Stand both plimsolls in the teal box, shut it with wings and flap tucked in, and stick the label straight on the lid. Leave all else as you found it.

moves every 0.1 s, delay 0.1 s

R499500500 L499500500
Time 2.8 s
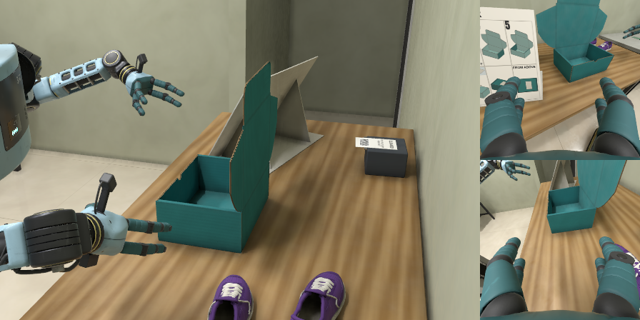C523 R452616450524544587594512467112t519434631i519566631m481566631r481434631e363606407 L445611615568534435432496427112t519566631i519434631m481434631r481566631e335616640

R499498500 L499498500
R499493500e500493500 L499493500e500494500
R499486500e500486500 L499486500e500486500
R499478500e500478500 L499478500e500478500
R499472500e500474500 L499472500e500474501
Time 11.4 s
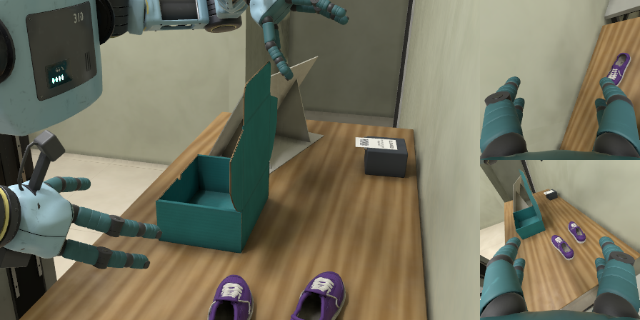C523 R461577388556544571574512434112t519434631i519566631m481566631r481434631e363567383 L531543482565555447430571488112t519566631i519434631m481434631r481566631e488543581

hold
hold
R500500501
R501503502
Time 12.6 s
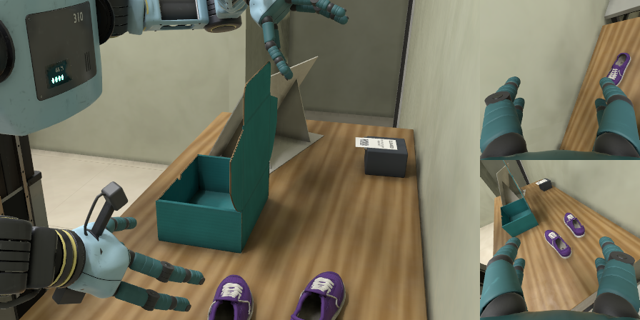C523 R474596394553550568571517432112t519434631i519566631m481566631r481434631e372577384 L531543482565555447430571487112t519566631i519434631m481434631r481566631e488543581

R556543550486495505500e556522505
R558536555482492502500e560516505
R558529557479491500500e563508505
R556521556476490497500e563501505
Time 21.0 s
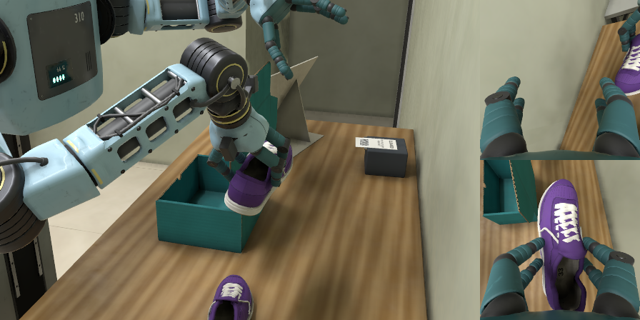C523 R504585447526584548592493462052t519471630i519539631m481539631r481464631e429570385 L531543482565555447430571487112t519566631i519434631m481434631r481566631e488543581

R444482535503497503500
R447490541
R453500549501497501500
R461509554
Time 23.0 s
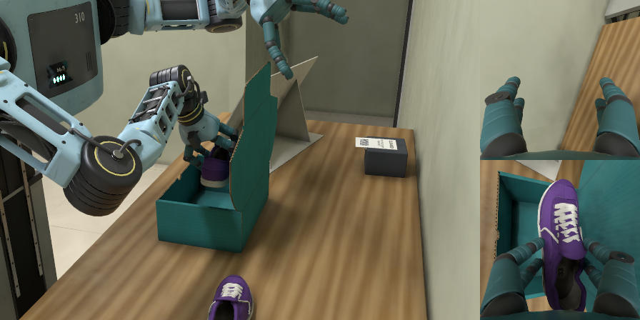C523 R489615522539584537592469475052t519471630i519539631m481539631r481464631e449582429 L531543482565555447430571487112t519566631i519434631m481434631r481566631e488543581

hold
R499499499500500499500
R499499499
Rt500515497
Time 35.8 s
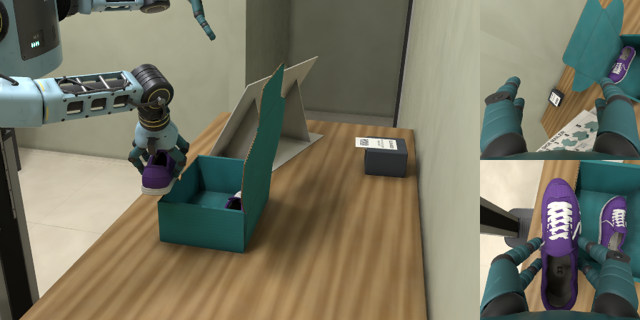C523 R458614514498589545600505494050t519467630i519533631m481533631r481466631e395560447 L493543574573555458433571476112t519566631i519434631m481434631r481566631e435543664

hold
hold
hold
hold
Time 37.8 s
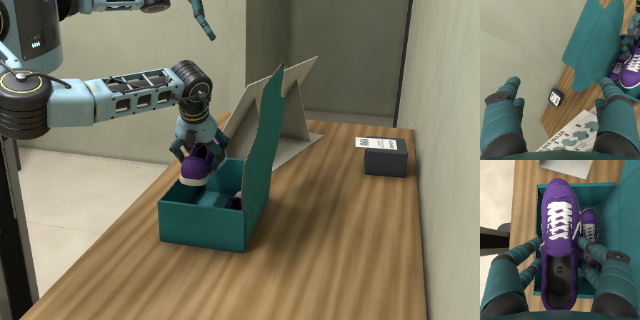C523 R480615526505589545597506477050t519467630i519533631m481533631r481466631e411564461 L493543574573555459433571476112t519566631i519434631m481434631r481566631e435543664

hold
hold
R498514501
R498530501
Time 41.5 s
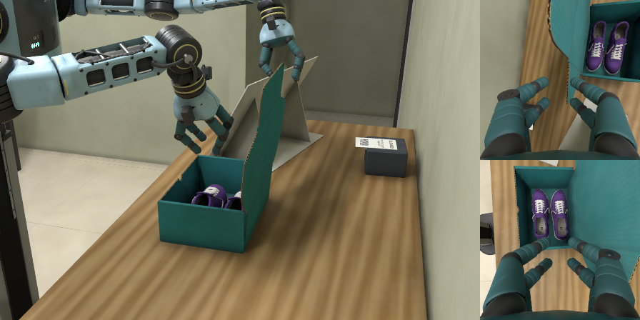C523 R486594497522591534595489469024t519480631i519519630m481519630r481480630e403554450 L528580567520589458404527512028t519521631i519477631m481478631r481523631e448542622

R538460464497503495500i500505501e523483514 Li500497501m500497501
R541471471497503495500e527485519
R539485480497503496500t500499500
R530495489
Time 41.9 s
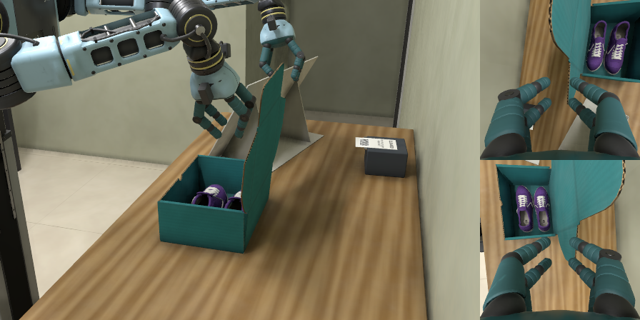C523 R496582485527591531593484467027t519479631i519522631m481521631r481479631e409548453 L528580566520589458404527512028t519522631i519478631m481479631r481522631e448542622

R517500495498502497500
R506500499499501498500
hold
hold
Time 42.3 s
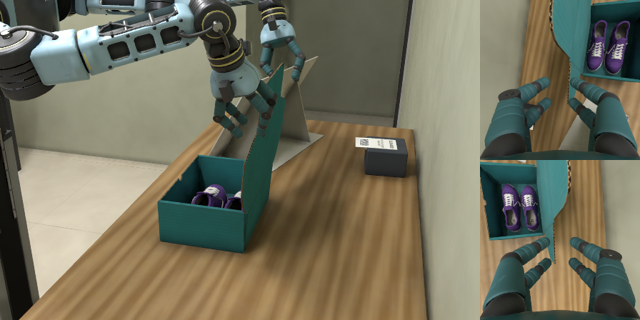C523 R505580481530591529592481465028t519478631i519522631m481522631r481478631e414547457 L528580566520589458404527512028t519522631i519478631m481478631r481522631e448542622

hold
hold
hold
R500499502
hold
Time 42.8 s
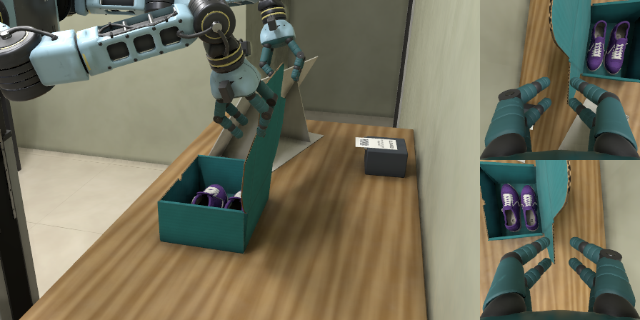C523 R505580481531591529592480465028t519478631i519522631m481522631r481478631e414547457 L528580566520589458404527512028t519522631i519478631m481478631r481522631e448542622

hold
hold
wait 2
Le500505492
hold
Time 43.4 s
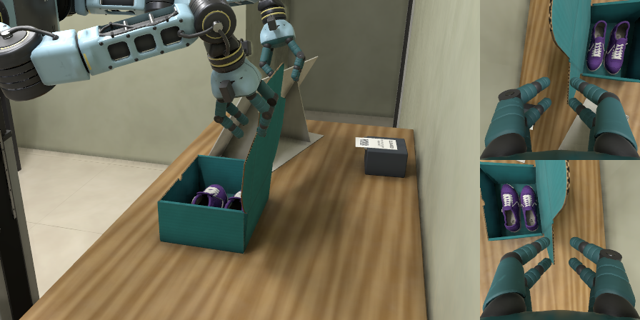C523 R506580481531591529592480465028t519478631i519522631m481522631r481478631e414547458 L528580566520589458404527512028t519522631i519478631m481478631r481522631e448542622

Le498511490
hold
hold
hold
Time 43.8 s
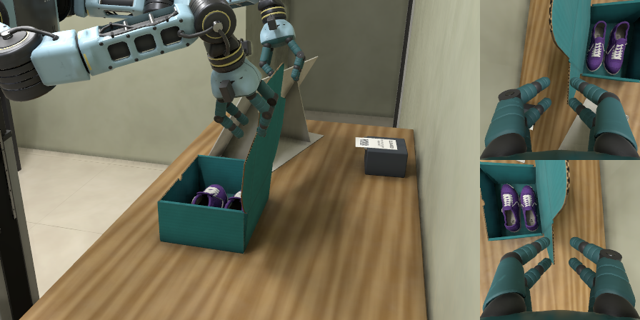C523 R506580481531591529592480465028t519478631i519522631m481522631r481478631e414547458 L528580566520589458404527512028t519522631i519478631m481478631r481522631e447545620

hold
hold
hold
Re504507505
Re507515509
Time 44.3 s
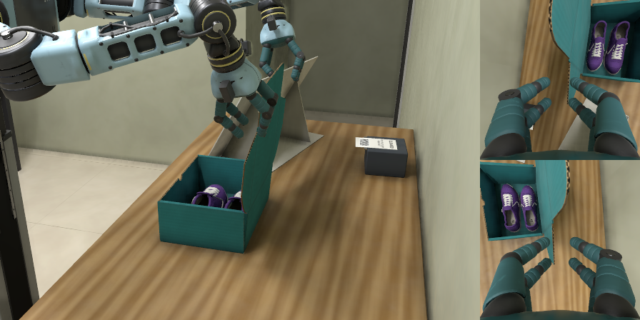C523 R506580481531591529592480465028t519478631i519522631m481522631r481478631e414547458 L528580566520589458404527512028t519522631i519478631m481478631r481522631e447546620

R499499502e506521512
Re508523515
Re509523517
Re508521517
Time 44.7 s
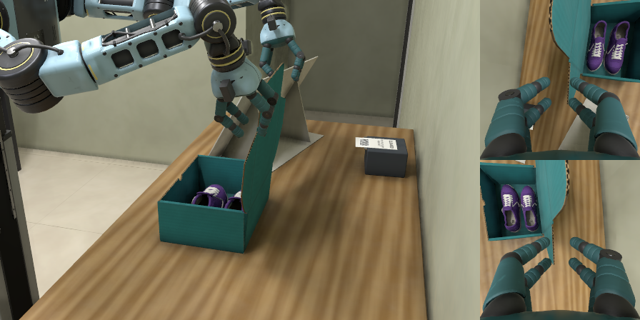C523 R506580481531591529592480465028t519478631i519522631m481522631r481478631e415552460 L528580566520589458404527512028t519522631i519478631m481478631r481522631e447545620

R498500501
hold
hold
hold
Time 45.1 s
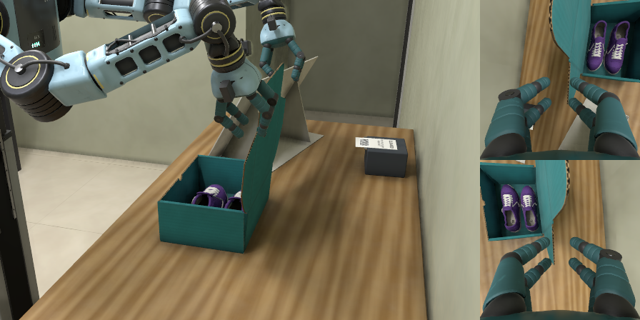C523 R506580481531591529592480465028t519478631i519522631m481522631r481478631e417558464 L528580566520589458404527512028t519522631i519478631m481478631r481522631e447545620

R499505502 L495510497
R499511503500501499500 L493521493500499499500
R499517506 L493526491
R499519507 L494523492
R498520509 L494519494
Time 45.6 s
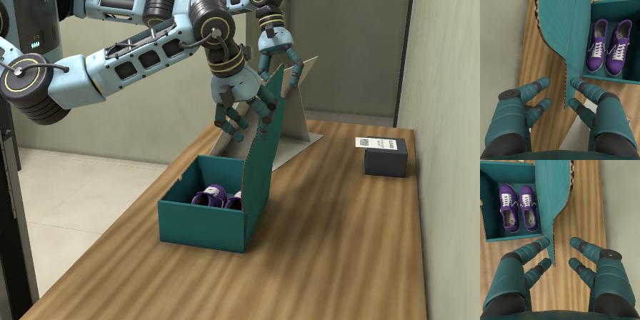C523 R506582482531591529591480465028t519478631i519522631m481522631r481478631e416559464 L527584565520589458404527511028t519522631i519478631m481478631r481522631e447549620

R498521509 L494516495500500500500
R499521510 L495514496
R499520510 L495513496
R499514507 L496509498
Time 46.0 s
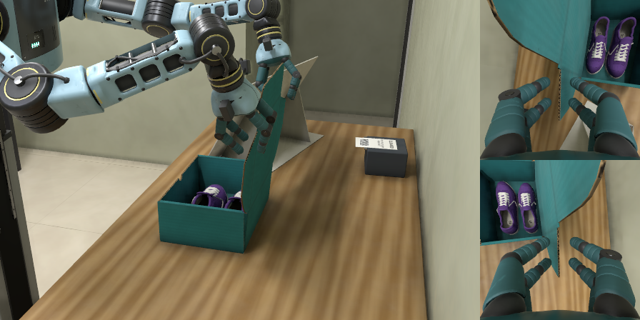C523 R506590484532590529591479464028t519478631i519522631m481522631r481478631e415563464 L526591562521589459404527511028t519522631i519478631m481478631r481522631e446553620

hold
hold
Rt500505500i500496500m500495500r500504500 L498500501t500495500i500505500m500505500r500495500
hold
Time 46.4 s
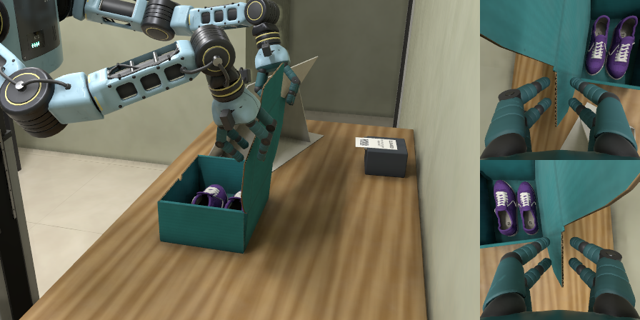C523 R506594486532590529591480464028t519478631i519522631m481522631r481478631e414565465 L525594561521589459404527511028t519522631i519478631m481478631r481522631e446554620

Rt500505500i500496500r500504500 Lt500495500i500505500r500495500
Rt500505500i500496500m500495500r500504500 Lt500495500i500505500m500505500r500495500
Rt500505500i500496500m500495500r500504500 Lt500495500i500505500m500505500r500495500
Rt500505500i500496500m500495500r500504500 Lt500495500i500505500m500505500r500495500
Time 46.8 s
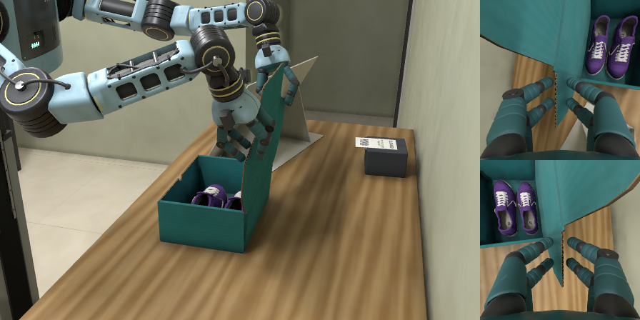C523 R506594486532590529591480464019t519484631i519518631m481517631r481482631e414565465 L525594561521589459404527511017t519516631i519483631m481483631r481517631e446554620

Rt500506500i500496500m500495500r500504500 Lt500495500i500505500m500505500r500495500
Rt500505500i500496500m500495500r500504500 Lt500495500i500505500m500505500r500495500
Rt500506500i500496500m500495500r500504500 Lt500495500i500505500m500505500r500495500
Rt500506499i500496500m500495500r500504500 Lt500495500i500505500m500505500r500495500
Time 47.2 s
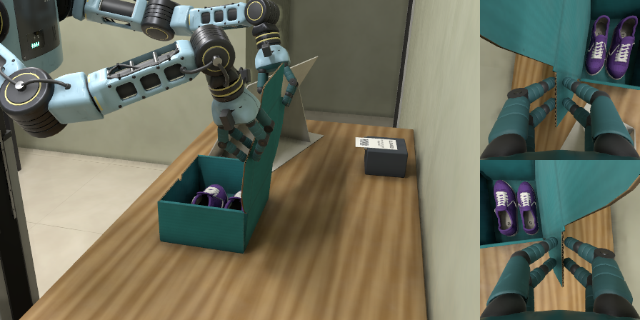C523 R506594486532590529591479464008t519490631i519514631m481511631r481487631e414565465 L525594561521589459404527511005t519510631i519489631m481489631r481511631e446554620

Rt500501499i500496500m500495500r500504500 Lt500495500i500501500m500503500r500495500
Ri500496500m500500499r500504500 Lt500494497i500510495m500510495r500491495
Ri500498500m500501499r500504500 Lt500482489i500529482m500528482r500473483
Rt500514494i500483492m500481491r500517492 Lt500473480i500542465m500541465r500460466
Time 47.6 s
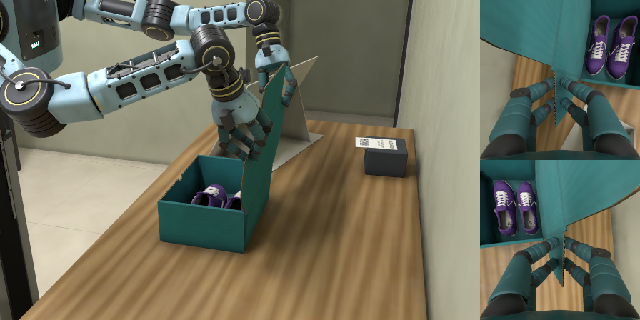C523 R506594486532590529591479464003t519492631i519510631m481508632r481490631e414565465 L525594561521589459404527511001t519507632i519489632m481490632r481508632e446554620

Rt500526485i500468477m500464475r500532477 Lt500471478i500544461m500543461r500458462
Rt500532477i500458462m500455460r500541462 Li500543460r500460463
R498499501499502500500r500540463 L497498502500499500500t500473480
R494498503499509501500t500529479 L494498502501492501500r500461464
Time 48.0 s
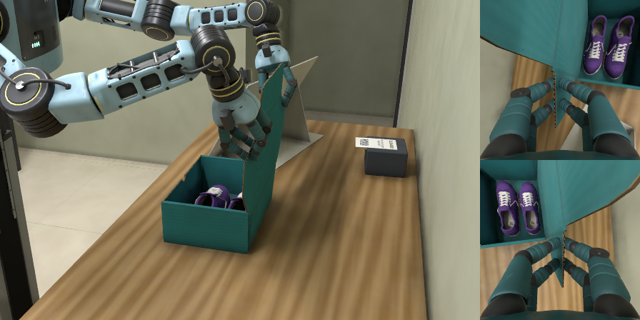C523 R506594486531590529591480464000t519495630i519508630m481507631r481494630e415565465 L525594561520589459404527511000t519504629i519492631m481493630r481505630e446554620

R490498504500516502500r500539465 L489498502501484503500
R487498505500522502500 L486498502501479504500
R486498506501524502500 L484498502501477505500
R486499507501525502500 L484498502500476505500
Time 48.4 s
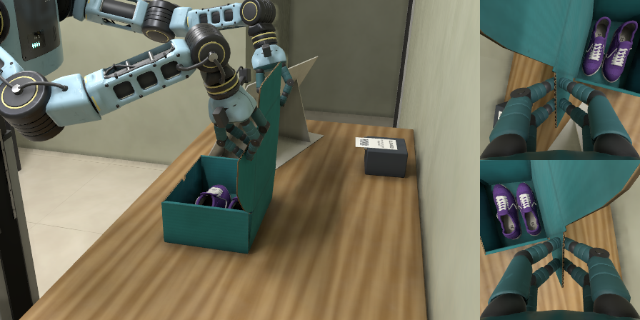C523 R504594487534591524586481452000t519495629i519507630m481507631r481494630e412567463 L523594561524590463403525498000t519504629i519492630m481493630r481505630e446557623

R487499508502525502500 L485498502499476505500
R487499508503525502500 L486499501498475505500
R488499508503525502500 L486499500497475505500
R488500508504525501500 L486499499496475505500i500542462m500542461r500461465
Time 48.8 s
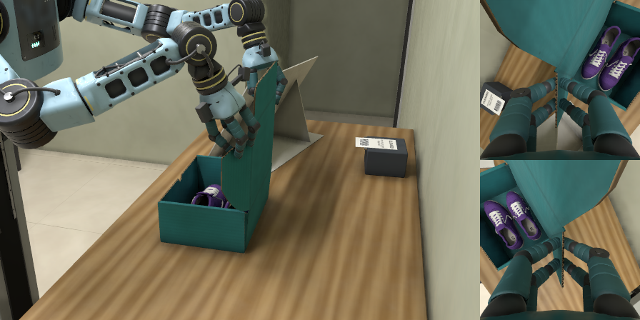C523 R500594489537592515569483429000t519495629i519507630m481507631r481495630e410569462 L519594562528591470406519472000t519505629i519493630m481493630r481505629e445560626

R488500509504525500500 L486499499496475504500
R489500509504525499500 L486499498495475503500
R489500509505525499500 L486500498495476502500
R491500509507525499500 L487500498494476503500i500540464
